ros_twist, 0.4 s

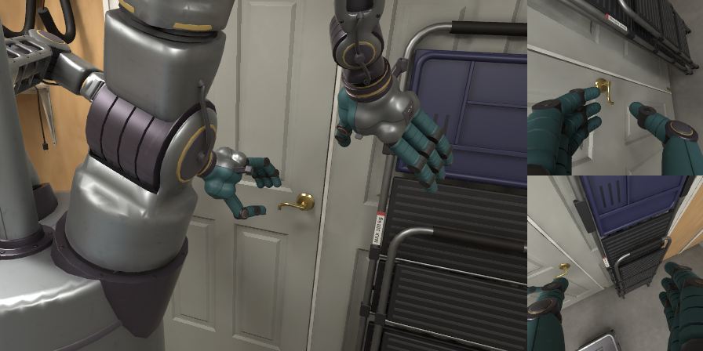R 507 -494 1269, 66 -24 -71, -41 -91 -8, 202, tips 0 -119 232, 37 117 234, 0 116 235, -37 116 235. L 667 -147 1038, 65 -51 -57, -66 0 -75, 62, tips 0 46 232, 37 -44 234, 0 -44 235, -37 -44 234. Camera -371 -473 1515, 89 28 -35, 32 -95 4

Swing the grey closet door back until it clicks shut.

finished: true
